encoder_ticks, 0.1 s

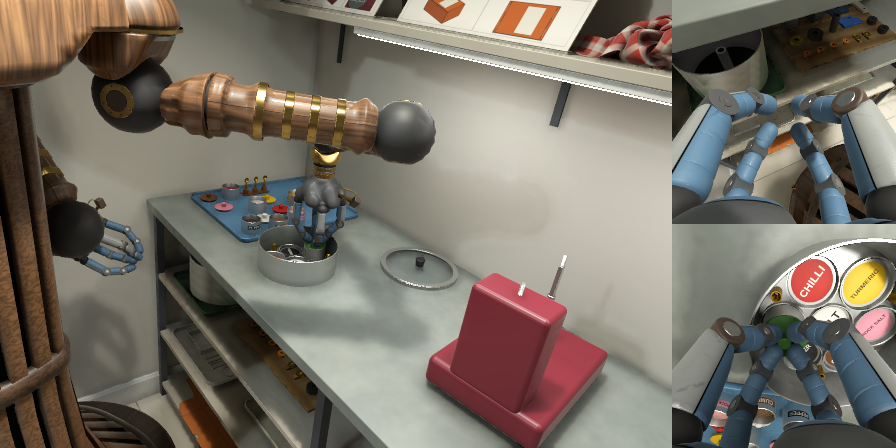R joints 70 91 -108 118 81 -73 -73, 562 -378 885, 0 0 -100, -53 85 0, 15, tips 0 -16 178, 18 0 178, 0 18 178, -16 1 178. L joints 81 -57 -16 134 40 -108 18, 350 66 763, 57 -66 -49, -32 -73 60, 29, tips 0 25 178, 24 0 178, 0 -24 178, -24 0 178. Torso joints 323. Base. Camera -539 -890 1495, 84 35 -42, 43 -89 12
2843,3078,815,3391,2974,1213,1218,15,0,-16,178,18,0,178,0,18,178,-16,1,178,2973,1394,1861,3573,2498,822,2257,29,0,25,178,24,0,178,0,-24,178,-24,0,178,323,0,0,2048

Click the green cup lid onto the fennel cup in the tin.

2843,3083,822,3392,2982,1207,1218,17,0,-18,178,18,0,179,0,18,179,-18,0,178,2973,1394,1861,3573,2498,822,2257,29,0,25,179,24,0,179,0,-24,179,-25,0,179,323,0,0,2048
